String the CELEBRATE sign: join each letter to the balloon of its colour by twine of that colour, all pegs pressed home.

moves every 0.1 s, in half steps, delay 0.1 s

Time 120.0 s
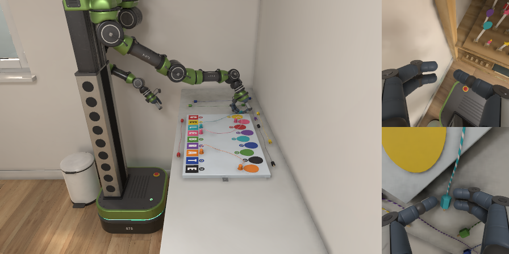C529 R572690626502600506421498561025t500479629i512520631m488521631e477614606 L443709700547578541537525411025t500522629i512480630m488479630e337617705

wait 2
Rt500505501i500495500m500494500
hold
Rt500505500i500495499
Rt500505500i500495500m500494500
Rt500505500i500495500m500494500
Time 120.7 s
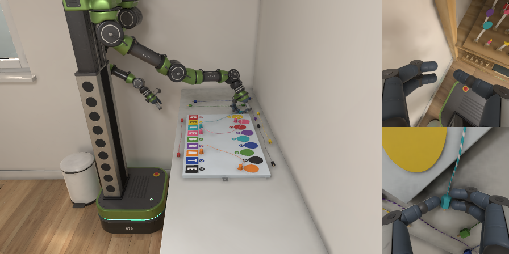C529 R572690626502600505421499561016t500483630i512516631m488516631e477613607 L443709700547578541537525411025t500522629i512480630m488479630e337617705

Rt500505500i500495500m500494499
Rt500499500i500495500m500500499
Ri500495500
Ri500494500
Ri500494499
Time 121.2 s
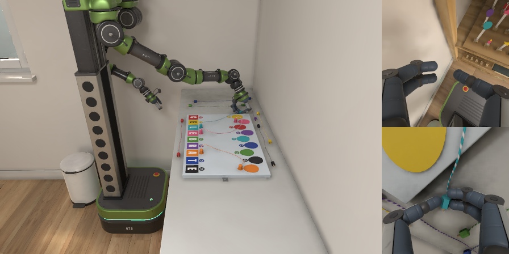C529 R571690626502600506421498561010t500485629i512510631m488514631e477614607 L443709700547578541537525411025t500522629i512480630m488479630e337617705

Ri500494499
Ri500494499
Ri500494499
Ri500496499
Rt500503499i500498498m500498499
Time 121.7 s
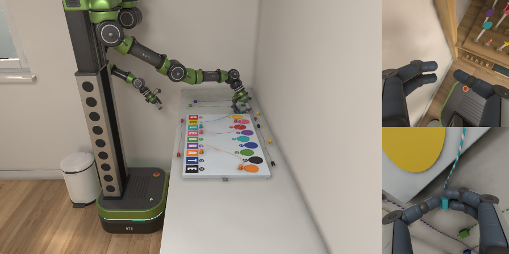C529 R571690626502600506421498561008t500484629i512506632m488514631e477614607 L443709700547578541537524411025t500522629i512480630m488479630e337617705

Rt500504498i500497497m500497498
R498496498m500497499
R498486498
R496480496502502500500
R495478492506506503500
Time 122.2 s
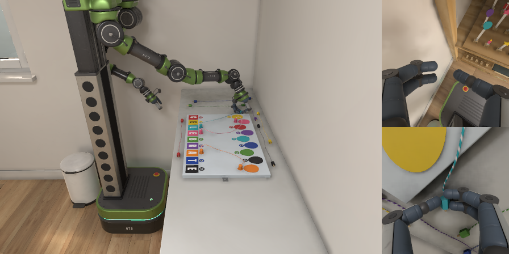C529 R571689626502600505421498561006t500486628i512505631m488512630e476614606 L443709700547578541537525411025t500522629i512480630m488479630e337617705

R493476487512514505500t500501500i500498499
R490470481517522508500m500499500
R486462477523528510500
R480456474529532513500
R478450472533534513500m500499499
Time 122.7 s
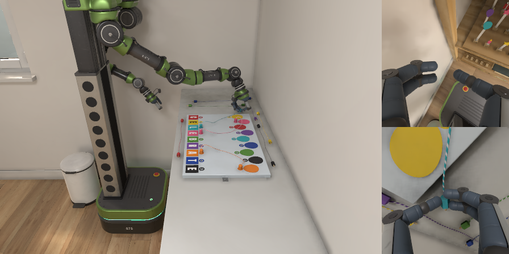C529 R570683624499599515429489569006t500486629i512505631m488512631e475617602 L443709700547578541537524411025t500522629i512480630m488479630e337617705

R477446470537534513500
R477444468537534513500
R479444466539534513500
R481444464539536513500
R483444460537536513500
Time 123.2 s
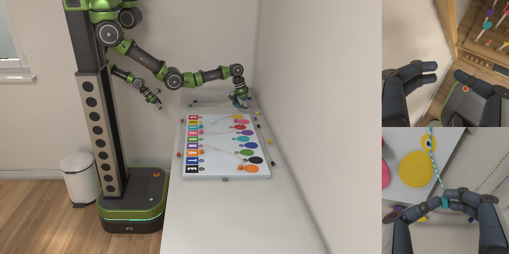C529 R566673618498592539448466578006t500486629i512505631m488512630e473621594 L443709700547578541537525411025t500522629i512480630m488479630e337617705

R486446459537536513500
R486446457537536511500
R488446455537536511500
R488448455537536511500
R488450455537536511500
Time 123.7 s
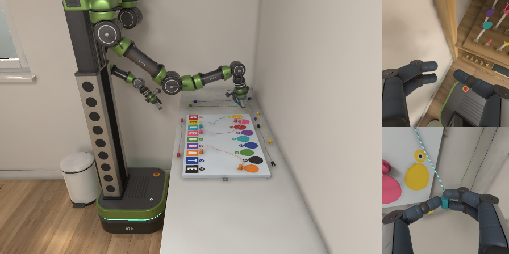C529 R564664612503581559469445577006t500486629i512505631m488512630e472623587 L443709700547578541537525411025t500522629i512480630m488479630e337617705

R488450455537536511500
R490450453537536511500
R490450453537536511500
R488454451537536511500
R488458451537536511500
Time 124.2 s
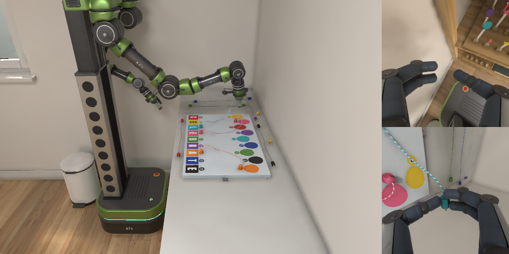C529 R562653602515563576494424564006t500486629i512505631m488512630e469626576 L443709699547578541537525411025t500522629i512480630m488479630e337617705

R486460451537536511500
R486464451537534513500
R484468448537534513500
R485472446537536515500
R483476446537536515500
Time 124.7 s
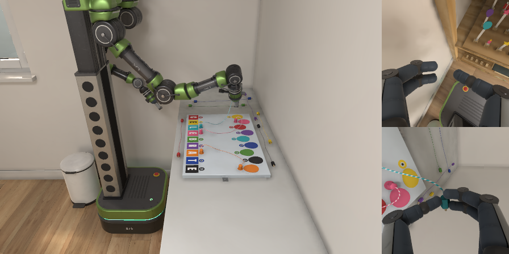C529 R561645593530545584514411542006t500486629i512505631m488512630e464629569 L443709699547578541537525411025t500522629i512480630m488479630e337617705

R483482446537536517500
R481488446535536517500
R479494446534534519500
R477502446534534521500
R479508446534534521500
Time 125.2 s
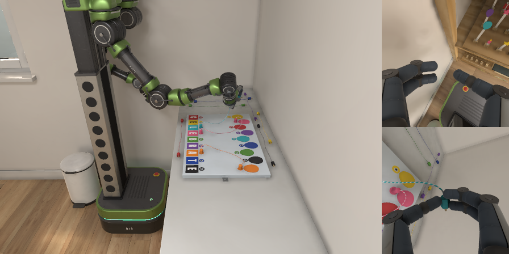C529 R558642582547529583532406515006t500486629i512505631m488512630e458633564 L443709699547578541537525411025t500522629i512480630m488479630e337617705

R479514446534534521500
R478518448534534523500
R476522448534534525500
R478526450532532527500
R478530450532532527500
